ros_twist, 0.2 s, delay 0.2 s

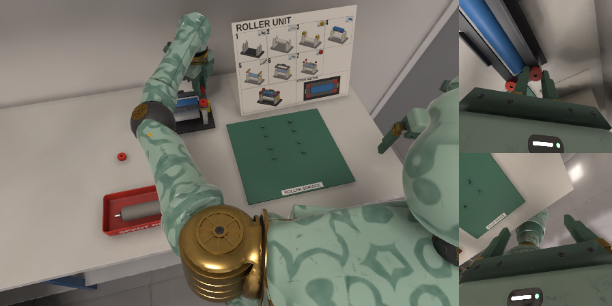R 351 -177 1067, -1 0 -100, -9 -100 0, 110. L 609 362 974, 0 0 -100, 91 -42 0, 25. Base. Camera -5 225 1584, 52 3 -85, 7 -100 0

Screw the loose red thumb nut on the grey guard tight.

right_twist: {linear: {x: 0.000, y: 0.000, z: 0.000}, angular: {x: 0.00, y: 0.00, z: 0.00}}
right_gripper: {position: 0.110}
left_twist: {linear: {x: -0.001, y: -0.004, z: 0.000}, angular: {x: 0.00, y: 0.00, z: -0.11}}
left_gripper: {position: 0.000}
cmd_vel: {linear: {x: 0.000, y: 0.000}, angular: {z: 0.00}}
